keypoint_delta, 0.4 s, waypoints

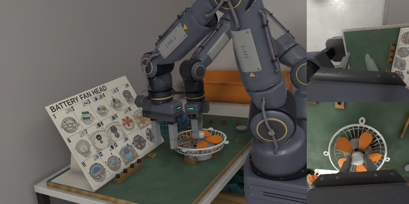R 103 490 1292, 0 100 1, 36 -1 93, 41. L -10 406 1020, 0 100 0, -75 0 67, 47. Base. Camera 590, -3 27 96, 99 11 0

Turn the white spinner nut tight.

R500501500468499539532499460 L500500500 B500500500
